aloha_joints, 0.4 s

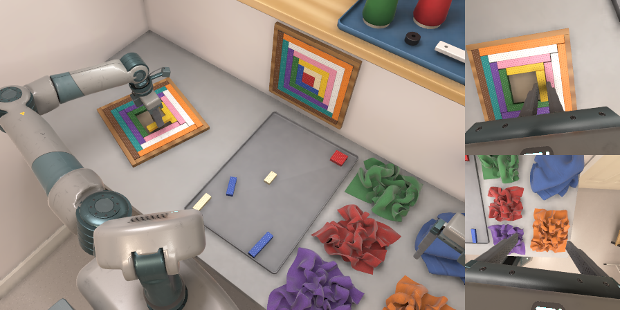R joints 109 58 -86 112 -73 104 -124, 520 -333 282, 0 0 -100, 0 -100 0, 128. L joints 74 90 -83 103 88 -73 1, 471 615 51, 14 -3 -99, -22 -98 0, 21. Torso joints 630. Camera -31 -240 1172, 42 41 -81, 70 -72 -1
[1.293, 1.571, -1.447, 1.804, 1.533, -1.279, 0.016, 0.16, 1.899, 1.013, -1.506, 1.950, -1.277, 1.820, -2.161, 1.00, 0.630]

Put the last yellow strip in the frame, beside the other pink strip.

[1.282, 1.575, -1.455, 1.804, 1.531, -1.260, 0.013, 0.00, 1.899, 1.013, -1.506, 1.950, -1.276, 1.820, -2.161, 1.00, 0.630]
